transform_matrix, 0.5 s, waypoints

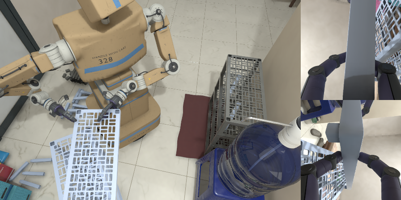R 278 -337 716, 89 44 -10, 15 -8 99, 22, tips 0 -21 145, 0 18 146. L 344 -233 723, 39 -92 -5, -19 -3 -98, 0, tips 0 8 145, 0 -8 145. Camera 872 -267 1588, -47 29 -83, 54 84 -1
right matrix: -0.425 0.153 0.892 0.278 0.895 -0.079 0.440 -0.337 0.137 0.985 -0.104 0.716; gripper: 0.022; thumb: 0.000 -0.021 0.145; index: 0.000 0.018 0.146
left matrix: -0.902 -0.194 0.387 0.344 -0.389 -0.027 -0.921 -0.233 0.189 -0.981 -0.051 0.723; gripper: 0.000; thumb: 0.000 0.008 0.145; index: 0.000 -0.008 0.145

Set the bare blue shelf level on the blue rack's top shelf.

right matrix: -0.469 0.152 0.870 0.284 0.872 -0.074 0.484 -0.355 0.138 0.986 -0.098 0.716; gripper: 0.008; thumb: 0.000 -0.008 0.140; index: 0.000 0.000 0.139
left matrix: -0.890 -0.195 0.411 0.344 -0.414 -0.031 -0.910 -0.248 0.190 -0.980 -0.053 0.723; thumb: 0.000 -0.002 0.141; index: 0.000 0.011 0.135
